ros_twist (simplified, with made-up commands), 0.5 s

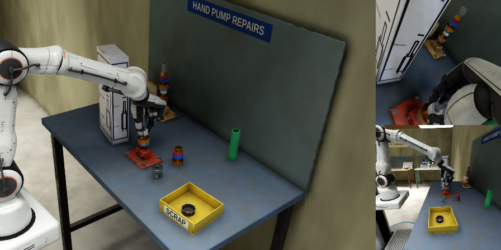R 622 9 136, 0 0 -100, 90 43 0, 20, tips 20 44 176, 33 83 178, 8 87 178, -14 61 79, -31 59 72. Camera -286 -1073 981, 63 59 -50, 71 -70 7

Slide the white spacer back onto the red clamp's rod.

twist: {linear: {x: 0.000, y: 0.000, z: 0.000}, angular: {x: 0.00, y: 0.00, z: 0.00}}
gripper: {position: 0.027}
thumb: {thumb_x: -0.004, thumb_y: -0.036, thumb_z: 0.008}
index: {index_x: 0.004, index_y: 0.024, index_z: 0.006}
middle: {middle_x: 0.001, middle_y: 0.020, middle_z: 0.006}
ring: {ring_x: 0.000, ring_y: 0.000, ring_z: 0.000}
little: {little_x: 0.000, little_y: 0.000, little_z: 0.000}
